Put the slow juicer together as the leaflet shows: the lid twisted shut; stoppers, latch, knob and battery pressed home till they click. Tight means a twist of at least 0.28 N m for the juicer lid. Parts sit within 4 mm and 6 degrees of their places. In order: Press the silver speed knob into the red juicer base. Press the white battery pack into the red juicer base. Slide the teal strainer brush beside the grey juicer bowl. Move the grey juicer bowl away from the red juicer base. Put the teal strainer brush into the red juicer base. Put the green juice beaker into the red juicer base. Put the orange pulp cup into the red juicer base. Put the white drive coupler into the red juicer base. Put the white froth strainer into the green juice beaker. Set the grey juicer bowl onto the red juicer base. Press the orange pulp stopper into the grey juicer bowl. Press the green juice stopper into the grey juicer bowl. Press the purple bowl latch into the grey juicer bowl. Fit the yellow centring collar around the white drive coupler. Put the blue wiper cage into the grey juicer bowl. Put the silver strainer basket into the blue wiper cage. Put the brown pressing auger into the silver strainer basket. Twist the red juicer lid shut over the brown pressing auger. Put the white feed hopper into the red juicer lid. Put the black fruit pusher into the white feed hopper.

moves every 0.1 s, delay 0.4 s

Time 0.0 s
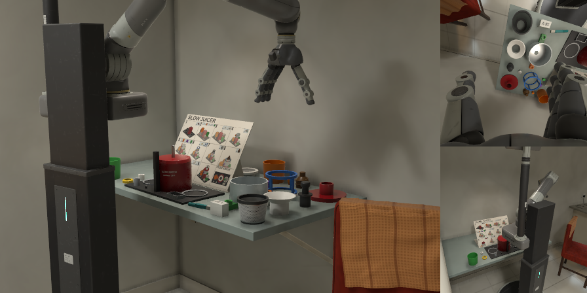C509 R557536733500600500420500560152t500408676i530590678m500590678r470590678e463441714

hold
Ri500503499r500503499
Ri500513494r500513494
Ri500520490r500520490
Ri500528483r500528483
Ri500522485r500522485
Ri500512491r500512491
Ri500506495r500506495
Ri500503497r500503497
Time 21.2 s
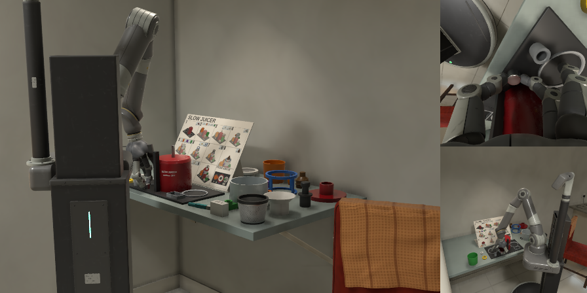C509 R426628812519598501529494595021t500477674i530596676m500522677r470596676e435475766

hold
Rt500515495i500499500m500477491r500499500
Rt500501500i500499500m500499500r500501500
Rt500499500i500501500m500501500r500501500
Rt500498500i500501500m500502500
Rt500497499m500503499r500499500
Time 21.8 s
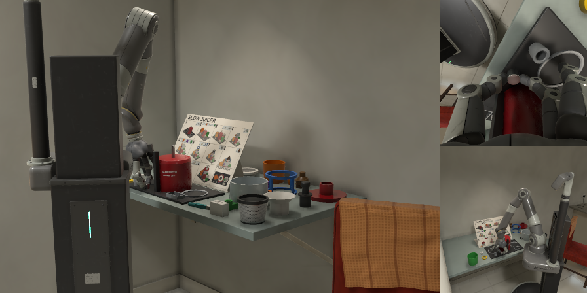C509 R426627812519598501529493595022t500476675i530595676m500522677r470595676e434475765

R500500500t500495500i500508496m500505500r500507496
Rt500494500i500516491m500505500r500515491
Rt500496501i500521487r500520487
Ri500518487r500516489
Ri500510492r500513490
Ri500505496r500509493
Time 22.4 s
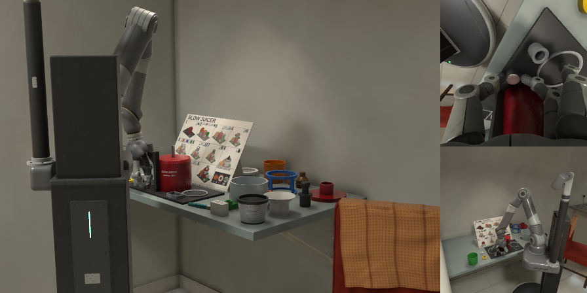C509 R426627812519598502529493595032t500471675i530601674m500527677r470600674e434474765

Ri500505496r500506495
hold
R500494500i500505496
R500483500r500501499
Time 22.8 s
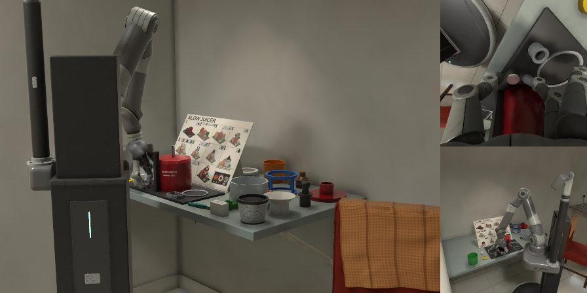C509 R426627812519598502529493595038t500468676i530618663m500529678r470620661e434474765

R500470500
R500458500i500502498
R500451500e472479458
R500449500
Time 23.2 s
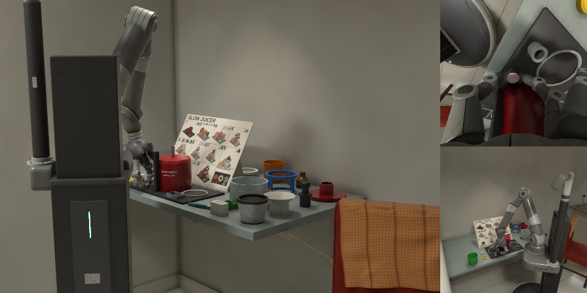C509 R426626812519598502529493595038t500468676i530623659m500529678r470624657e434474764

R502454498
R503462497499499501500
R504468495499498501500
R507472492499497501500t500494500m500507501e443498484
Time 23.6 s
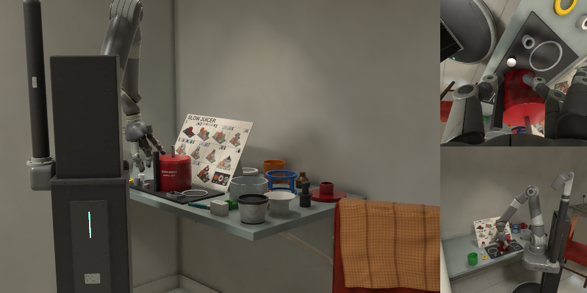C509 R426606812519598502529492595038t500468676i530623659m500529678r470624657e424465748

R513477484499494501500t500486500m500515501e455501483
R521482477499492502500t500483500m500517500
R527489470500489502500
R531497464499487502500
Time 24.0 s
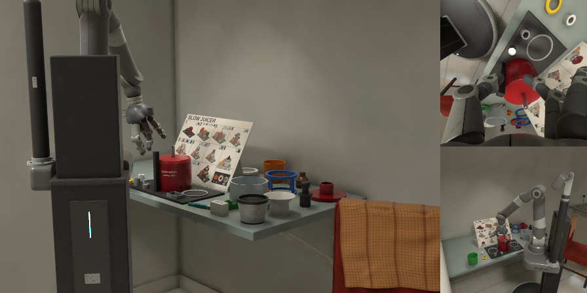C509 R427590810518598502527493596038t500468676i530623659m500529678r470625657e400460735

R534502461499486502500
R535504461498485502500m500501500
R535505461498485502500
R534506461498486501500
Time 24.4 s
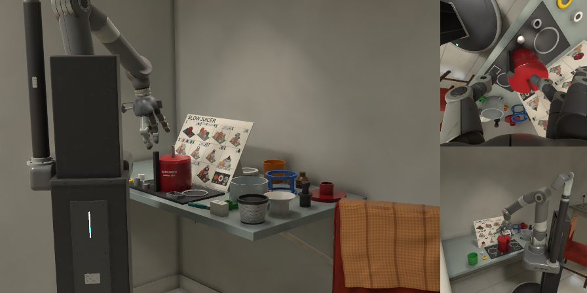C509 R437583799515599505513493599070t500452676i530623659m500546678r470625657e383461727

R534508461498486501500
R534509461498486501500
R535511461497486501500
R534513462497486501500
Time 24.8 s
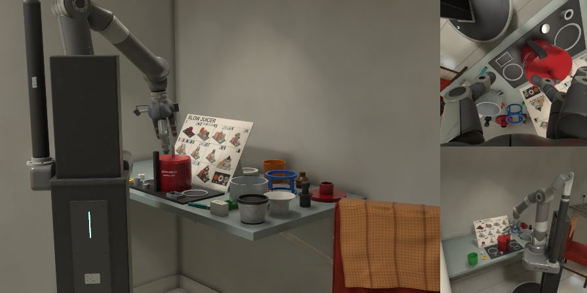C509 R452585782510599506491495599073t500450676i530623659m500547678r470625657e384460724

R533516463497486501500
R533517463497486501500
R534518463497486501500
R533519463497486501500
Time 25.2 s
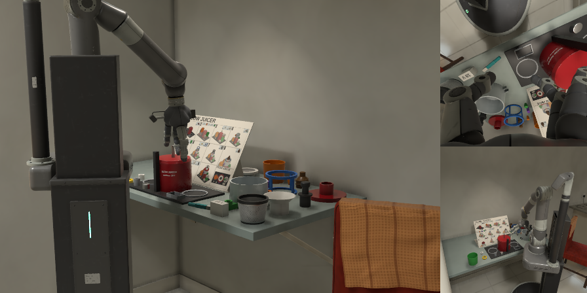C509 R467589765506600506470496595073t500450676i530623659m500547678r470625657e393459725

R532520464498487500500
R532520464498487500500
R531520465497487500500e540510495
R530521468497487500500
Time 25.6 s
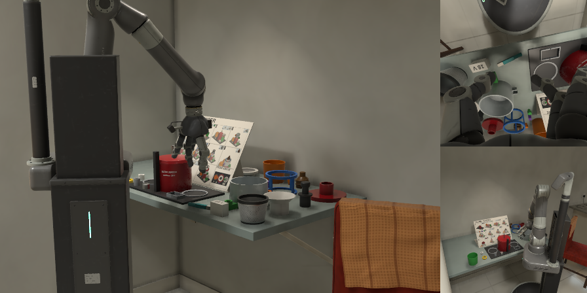C509 R482597749502600504450497587073t500450676i530623659m500547678r470625657e409460728

R522521476498491500500
R512521487499495499500
R504515496499498499500
hold
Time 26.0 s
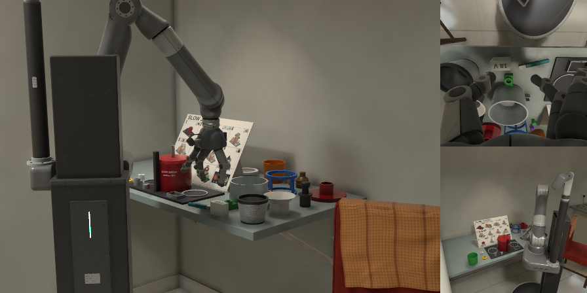C509 R496606734500600501434499575073t500450676i530623659m500547678r470625657e427463729

R500501501
R500500500
hold
R500505500
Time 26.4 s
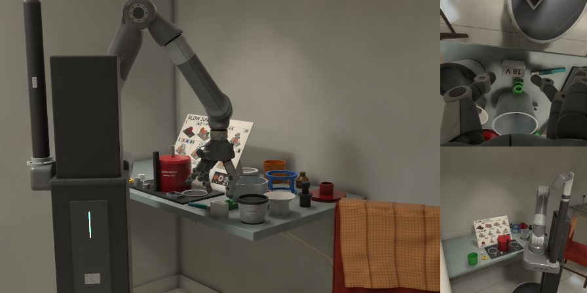C509 R501614728499600500428500570073t500450676i530623659m500547678r470625657e439467727

R500515501500501500500
R500520501
R500520500
R500516500
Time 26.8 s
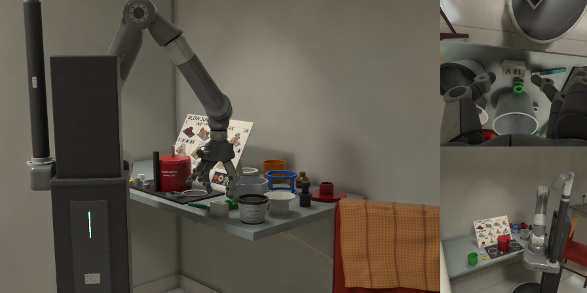C509 R501614728500600500429500570073t500450676i530623659m500547678r470625657e439468727

R500512500
R500508500
hold
hold
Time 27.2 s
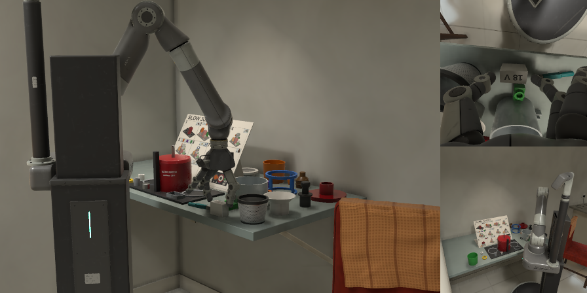C509 R501622728500600500429500571073t500450676i530623659m500547678r470625657e445471728

Rt500501500i500502498m500499500
Rt500509500m500491500
Rt500512500m500488500
Rt500512500m500488500
Rt500502500m500497500
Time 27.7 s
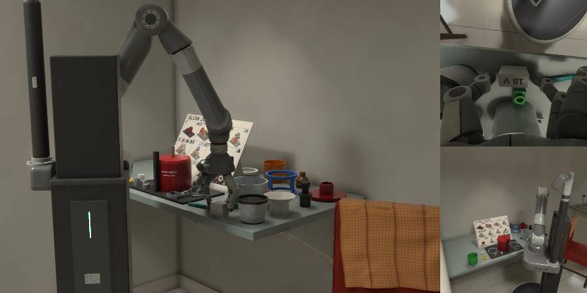C509 R501625728500600500429500571073t500450676i530623659m500547678r470625657e448472728

Rt500504499i500500499m500492498r500496503
Rt500509498i500496503m500485497r500493506
Rt500511497i500493506m500482495r500492506
Rt500513497i500494505m500481495r500492506
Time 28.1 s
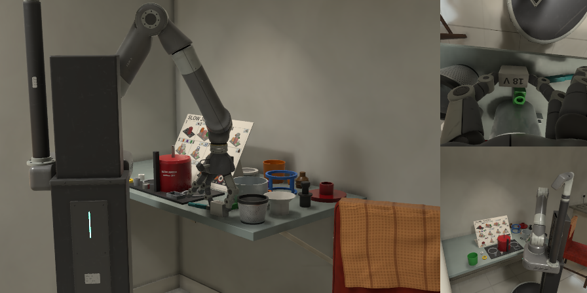C509 R501625728500600500429500571056t500459676i530622659m500539678r470625657e448472728

Ri500495503r500492506
Ri500495503r500492505
Ri500497502r500492505
Rr500492505
